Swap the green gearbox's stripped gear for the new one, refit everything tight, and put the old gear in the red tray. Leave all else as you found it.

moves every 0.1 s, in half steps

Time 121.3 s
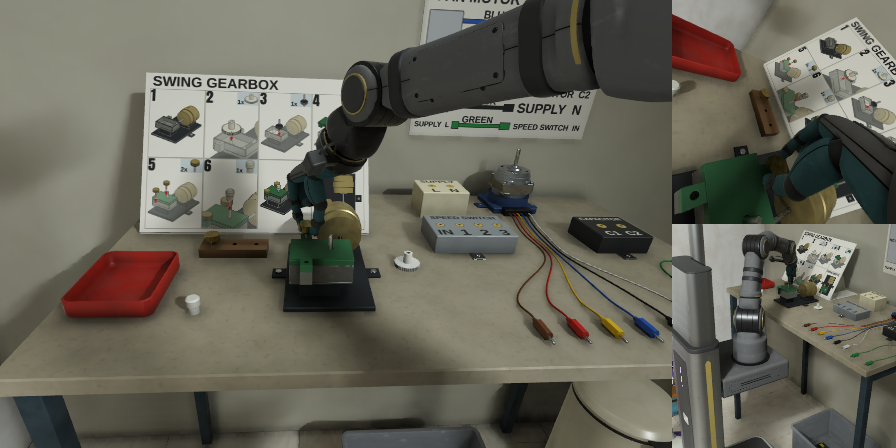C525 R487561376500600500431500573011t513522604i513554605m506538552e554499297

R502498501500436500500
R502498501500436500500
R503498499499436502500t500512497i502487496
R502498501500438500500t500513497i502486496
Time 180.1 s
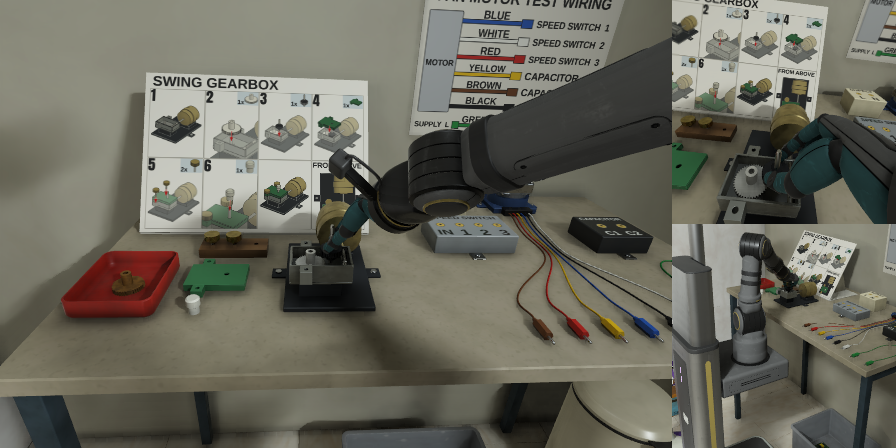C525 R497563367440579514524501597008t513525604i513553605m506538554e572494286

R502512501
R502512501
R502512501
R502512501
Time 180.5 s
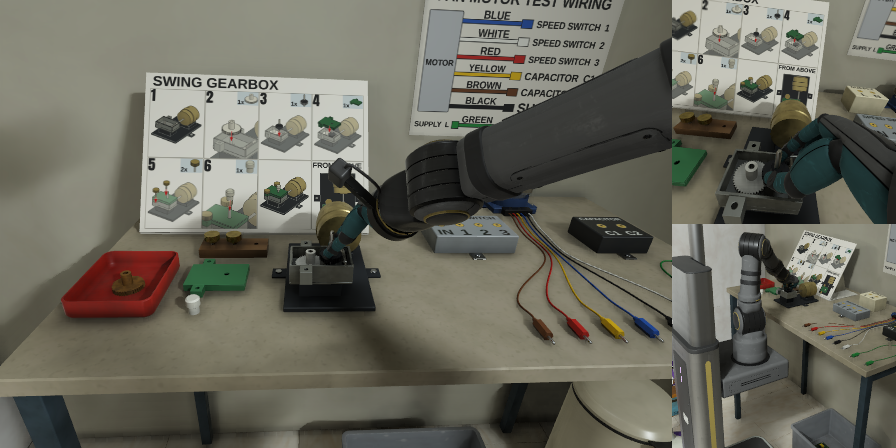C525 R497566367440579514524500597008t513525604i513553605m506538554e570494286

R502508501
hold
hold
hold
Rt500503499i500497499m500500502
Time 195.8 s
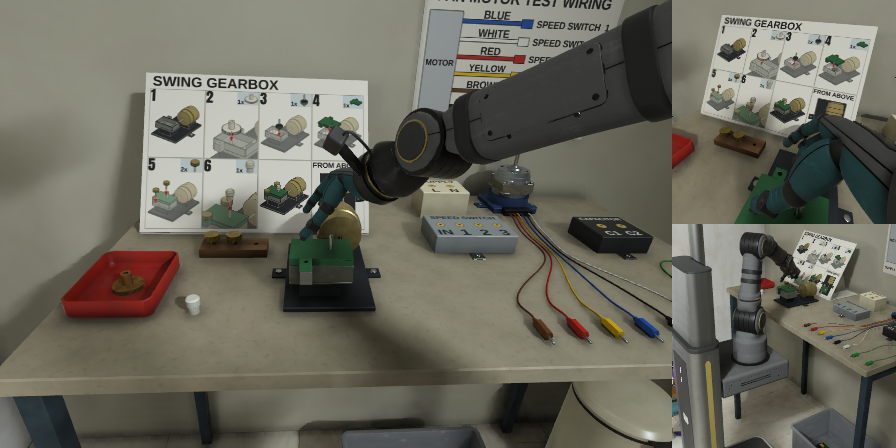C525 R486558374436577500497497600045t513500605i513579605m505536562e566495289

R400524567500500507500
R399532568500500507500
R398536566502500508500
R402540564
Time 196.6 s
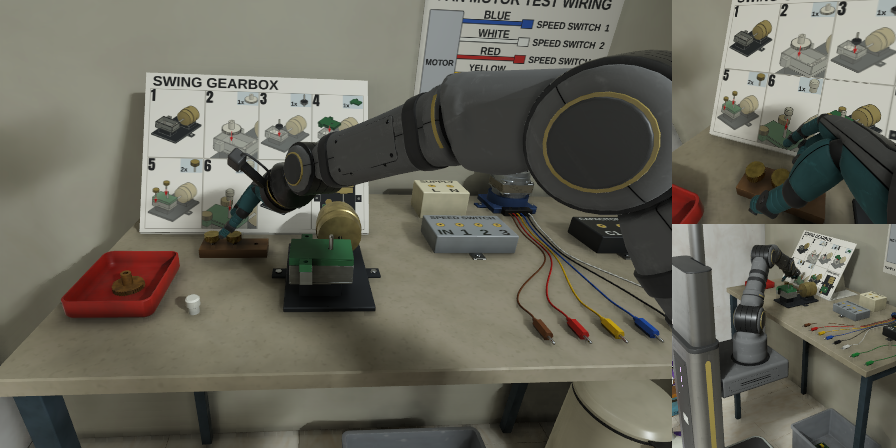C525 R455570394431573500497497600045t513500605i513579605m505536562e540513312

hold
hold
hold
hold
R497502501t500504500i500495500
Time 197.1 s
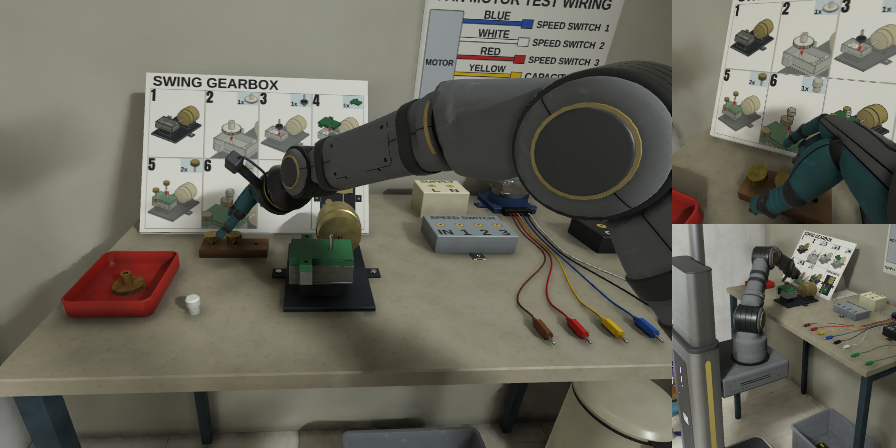C525 R454570394431572500497497600045t513500605i513579605m505536562e539514313

R493508500t500510500i500489500
R489512502t500511500i500489500
R489512502t500510500i500489500
R489514502t500508500i500496500
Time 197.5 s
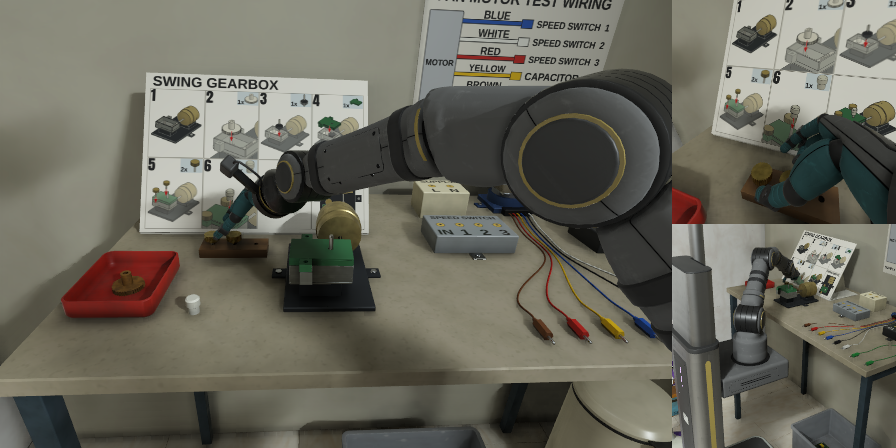C525 R452572394431572500497497600029t513510605i513567606m505536562e537516313

R488514499t500501500i500496500
R488512499t500502500
R487512501t500499500i500499500
R487514501t500505499i500494499
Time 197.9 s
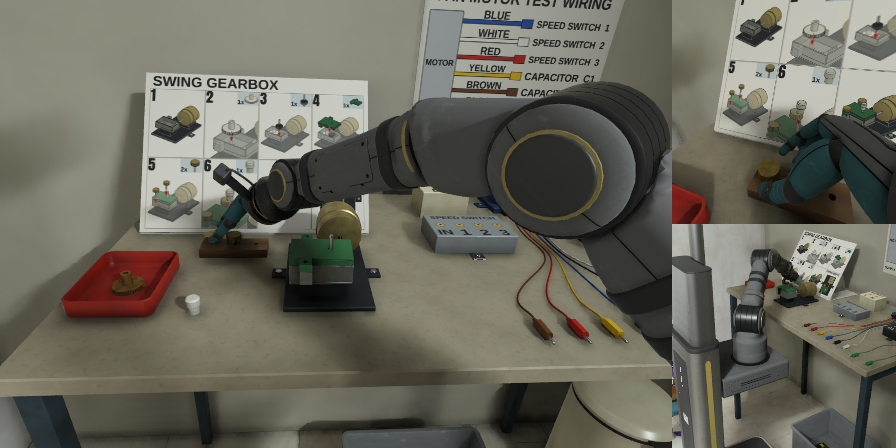C525 R449575394431572500497497600024t513513605i513564606m505536562e535518314

R490512500t500502500i500499500
R493508500t500505499i500495499
Rt500501500i500502500
Rt500499500
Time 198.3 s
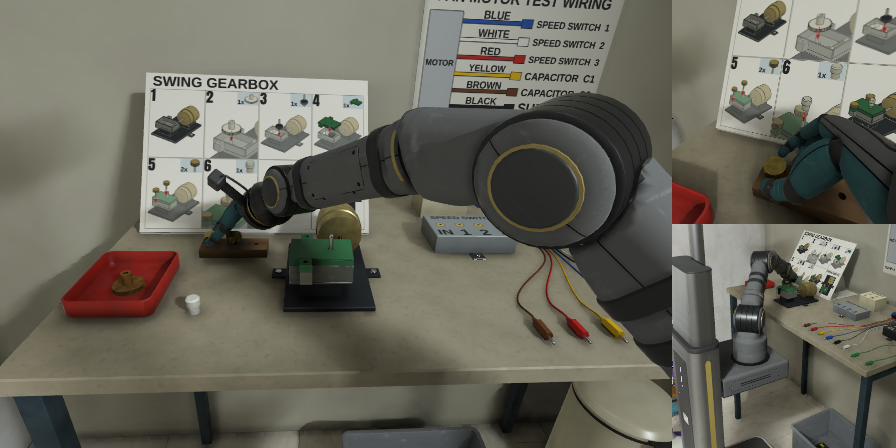C525 R448576394431572500497497600019t513517604i513560605m505536562e534520314

Rt500499500
Rt500499500
Rt500503500i500498500
Rt500505500i500496500
hold
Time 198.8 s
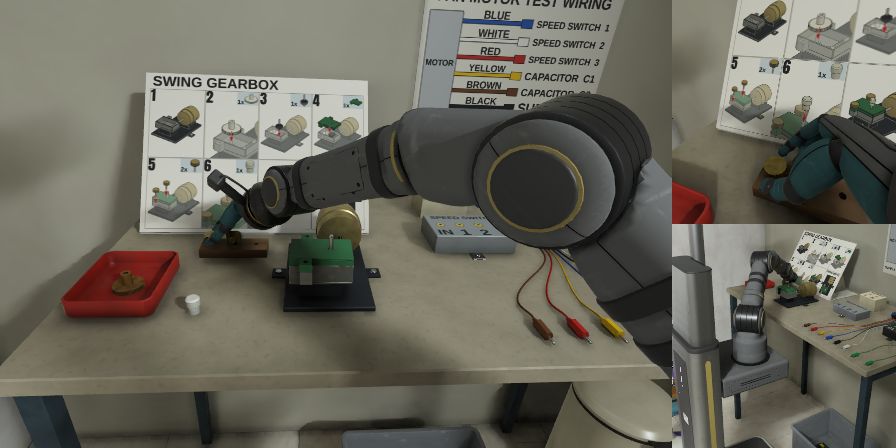C525 R448576394431572500497497600018t513518604i513561605m505536562e534520314

Rt500504500i500496500
Rt500504500i500496500
Ri500496500
Rt500504500i500496500
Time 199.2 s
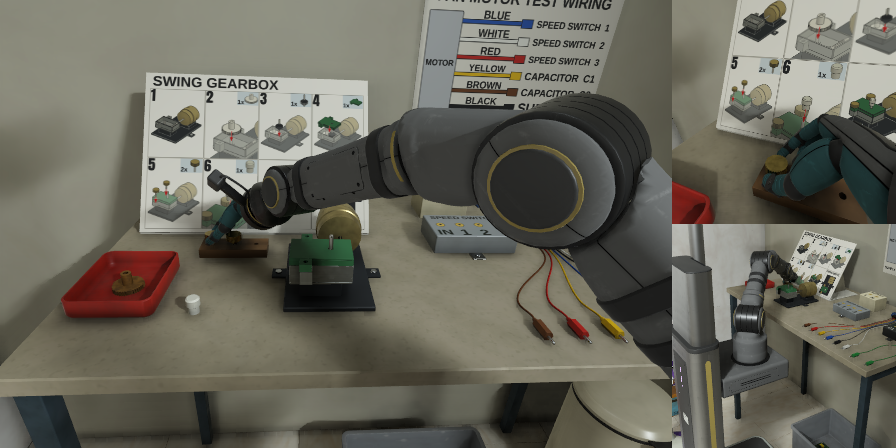C525 R448576394431572500497497600012t513522604i513557605m505536562e534520314

Rt500502500i500498500
Rt500507498i501493498m500500499
Rt501511496i502488496m500500497
Rt501512496i502487496
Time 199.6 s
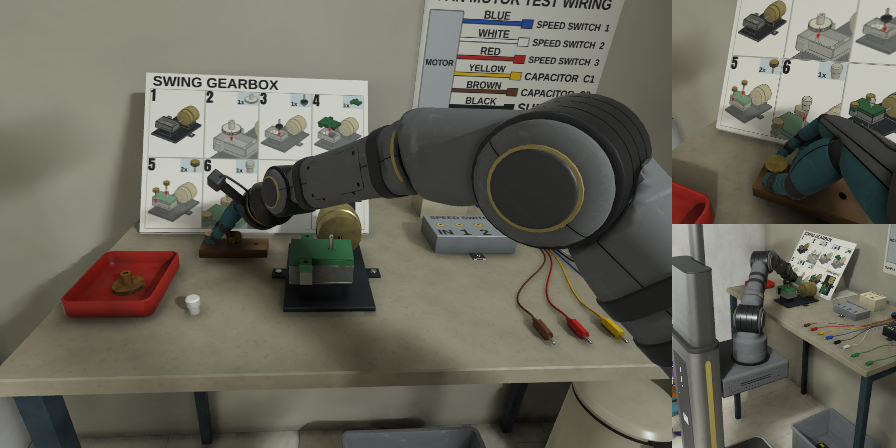C525 R448576394431572500497497600010t513523604i513556605m505536561e534520314

R502492501t501513496m500500497
R502484501m500500497
R502474501
R504466498t502513497m500500497
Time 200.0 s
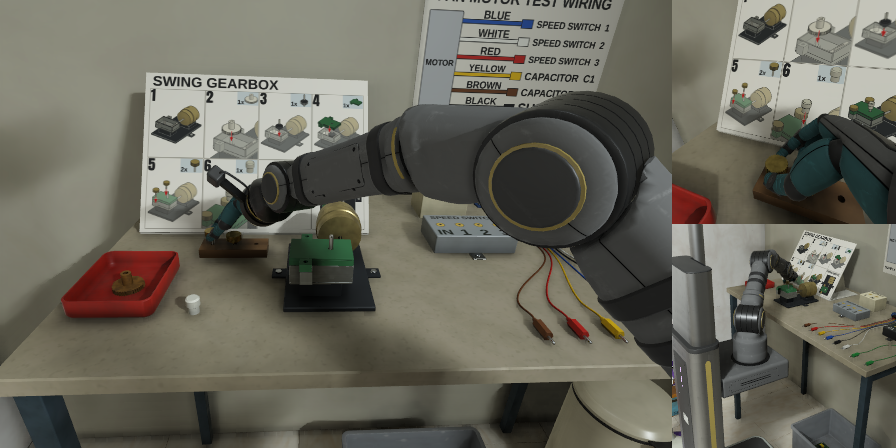C525 R448575394431572500497497600010t512524604i514555605m505536557e534519313

R511460491
R524456483
R543452466m500500498
R560450452
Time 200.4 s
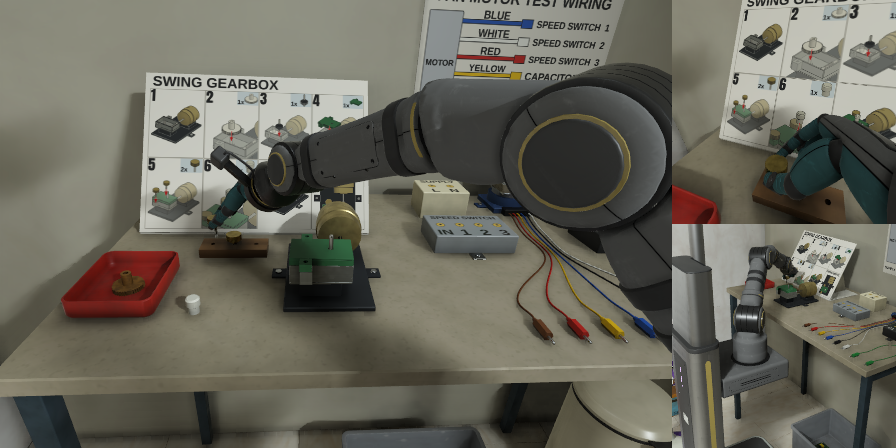C525 R451567392431572501498497600009t513524604i514555605m505536555e538514310

R573454437
R581460429500498500500m500501499
R586466426
R587472427
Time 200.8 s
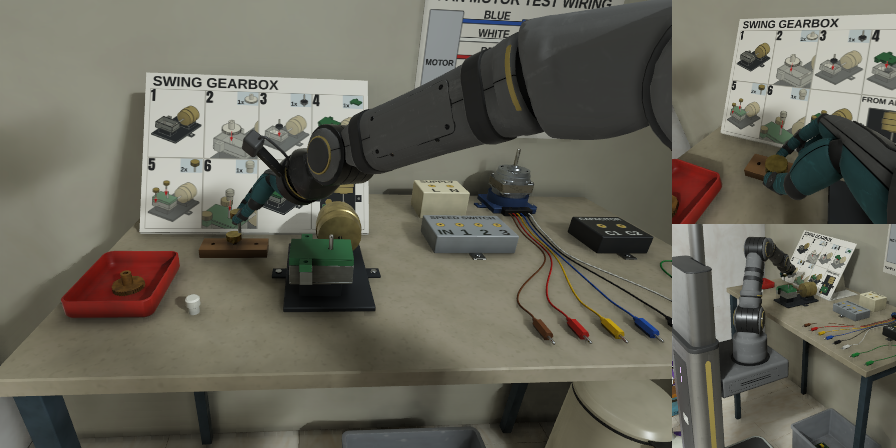C525 R465560380430572501497496600010t513524604i514555605m505537553e550501300

R589476425498498499500
R589482425
R586486428498498499500
R580490434498498499500
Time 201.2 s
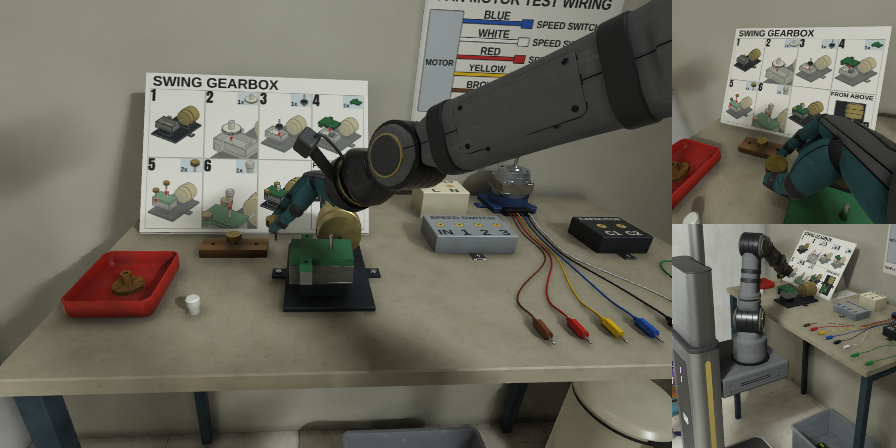C525 R480556366430571500497496600010t513524604i514555605m505537553e565495288

R564494447
R546498462
R526500479
hold
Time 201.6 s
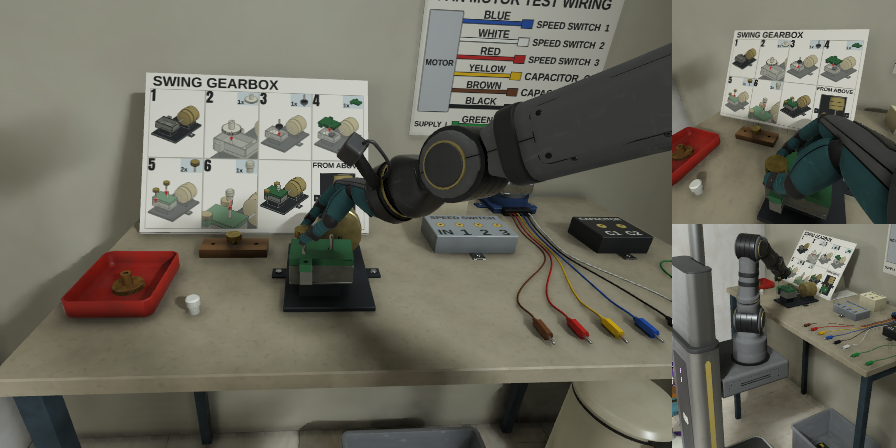C525 R489556358430572499496497600010t513524604i514555605m505537553e575494281

R504498498
hold
hold
R502500501
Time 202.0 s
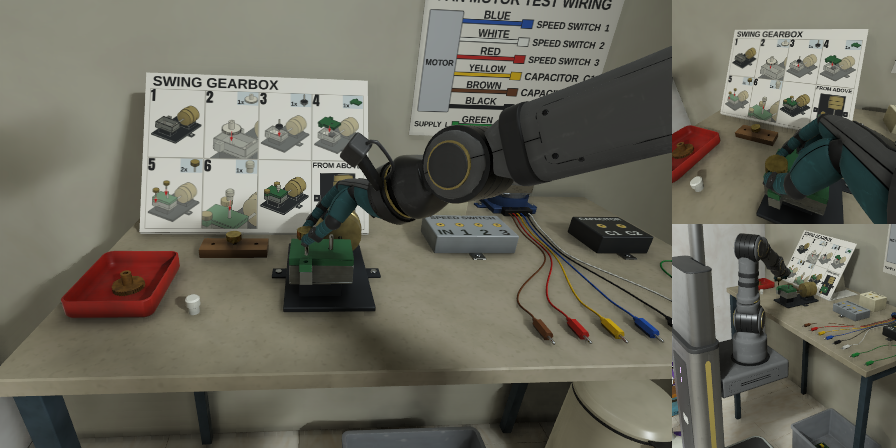C525 R489555358431572499496497600010t513524604i514555605m505537553e575494280

R502504501503498499500
R501508498504500501500t503513496i501488497m500501499
R501512498504500501500
R503512499504500501500
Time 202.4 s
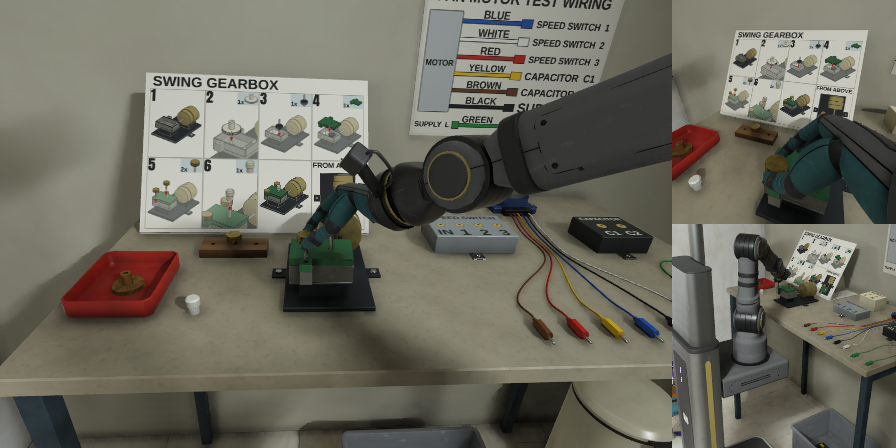C525 R489557358430572501496495600010t514524604i513556605m505538552e575494280

R502512501
R502512501
R500512500
R502514501
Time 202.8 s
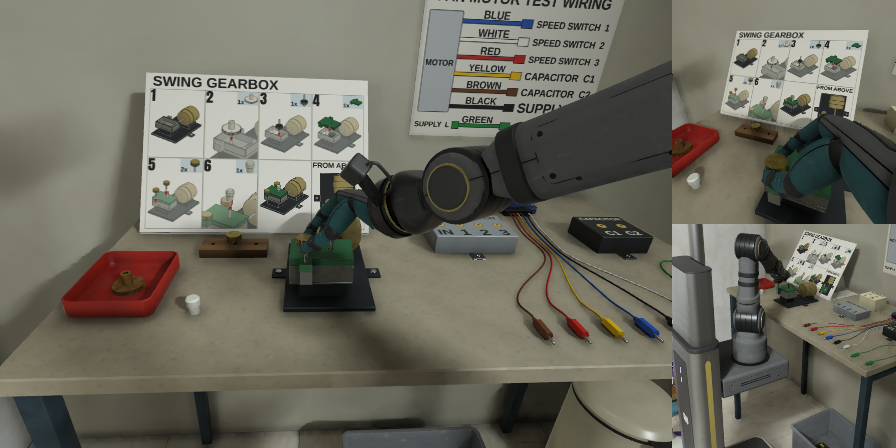C525 R489559358430572502495493600010t516525604i513556605m505538552e574494281

R502498501t500511497
hold
Rt497511497i502487496
hold
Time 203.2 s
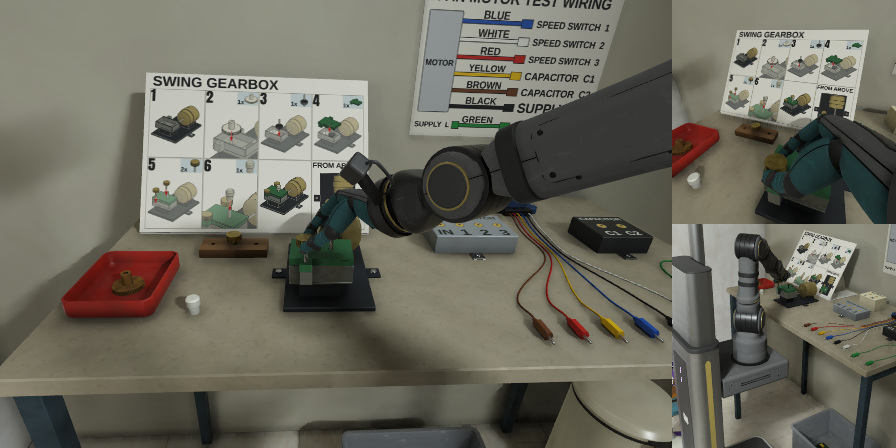C525 R489558358430572501495494600010t515525604i513556605m505538552e574494281

hold
hold
R502494501
R500490500
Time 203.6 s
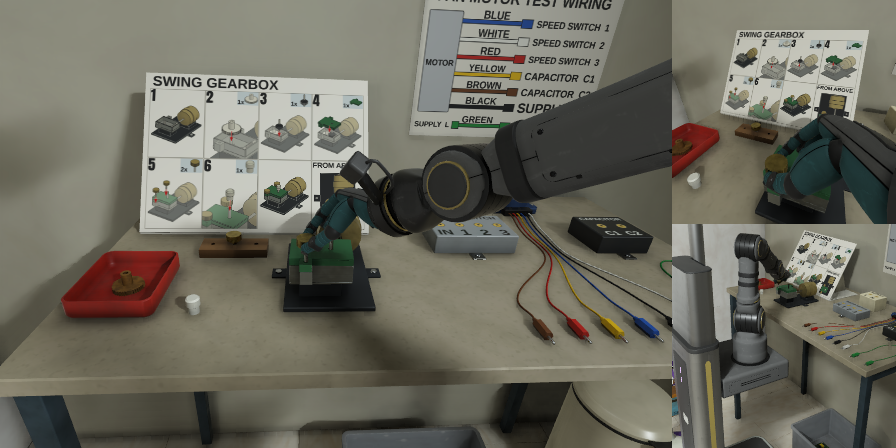C525 R489558358430572501495494600010t513524604i513556605m505538552e574494281

R500490500
hold
hold
hold
hold
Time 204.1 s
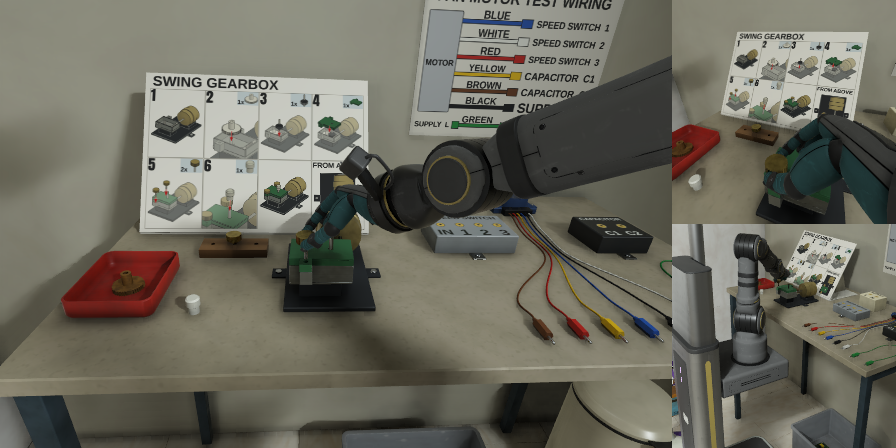C525 R489557358430572501495494600010t513524604i513556605m505538552e574494280

R503502502499500502500
R503508502498500503500
R503512502
R502512501
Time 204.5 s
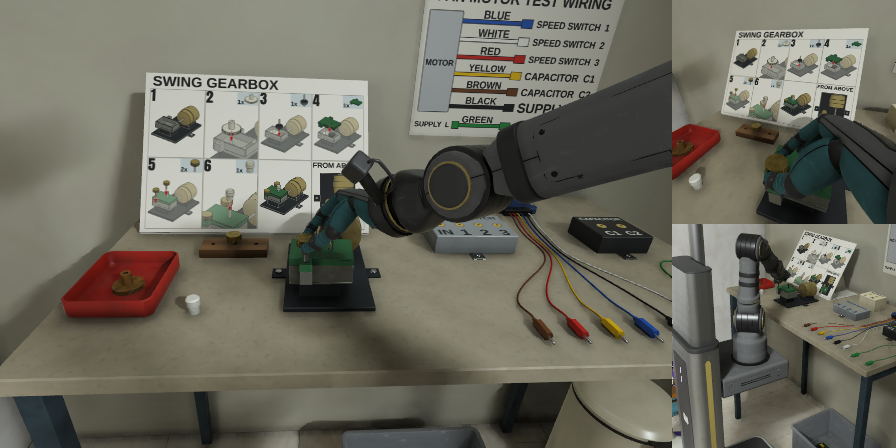C525 R489559358429571501495494600010t513524604i513556605m505538552e575494281

R502512501
R502512501
R502512501
R502510501
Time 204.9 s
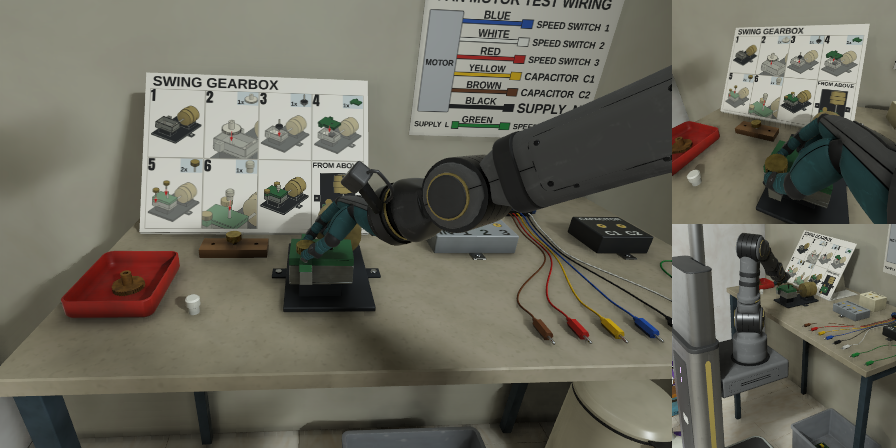C525 R489561358429571501495494600010t513524604i513556605m505538552e574494282

R502510501
R502510501
R502508501
hold
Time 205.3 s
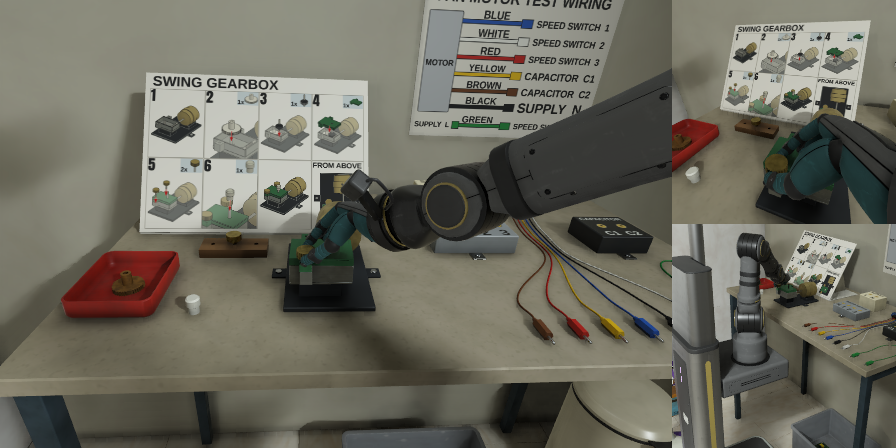C525 R489562358429571501495494600010t513524604i513556605m505538552e574494283

hold
Rt501509498i501490498
Rt500503499i500497499
R502498501t500499500i500501500
Rt500499500i500501500
Rt500498500i500502500
Rt500498500i500502500
Rt500494500i500505500m500499502
Rt500494500i500504500m500499505
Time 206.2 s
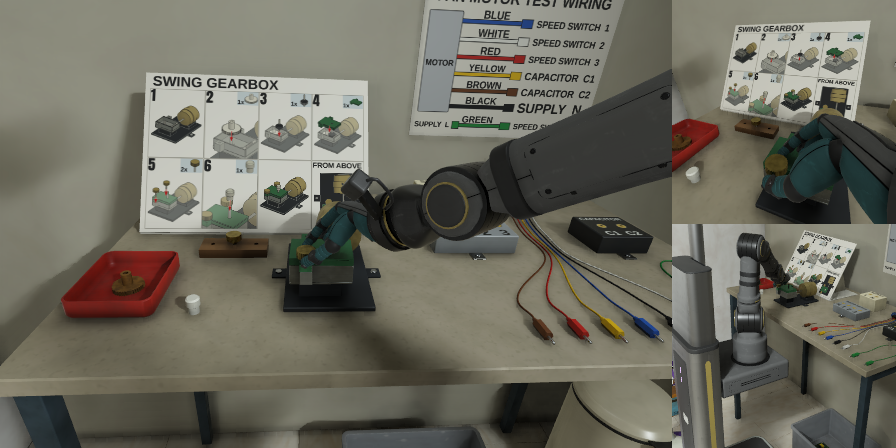C525 R489562358429571501495494600016t513521604i513560605m505538553e574494283

Rm500498506
Rm500499506
Rm500500505
Rm500500504
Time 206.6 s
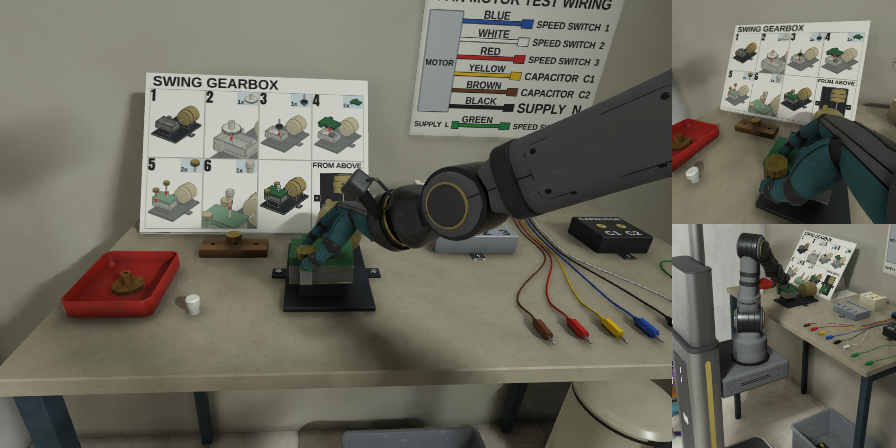C525 R489562358429571501495494600021t513516604i513563605m505536560e574494283

R502498501
R502496501
R502494501
R504492501
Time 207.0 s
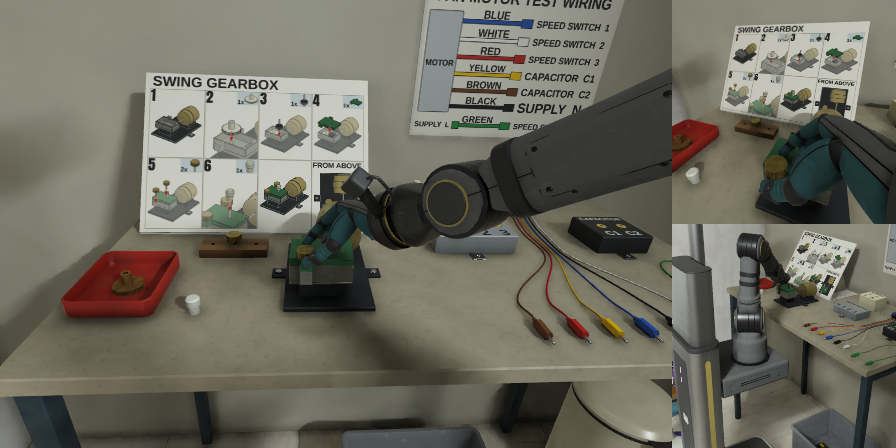C525 R489562358429571501495494600021t513516604i513563605m505536562e574494283

R509488501
R513480502
R513474502
R505466513498502499500
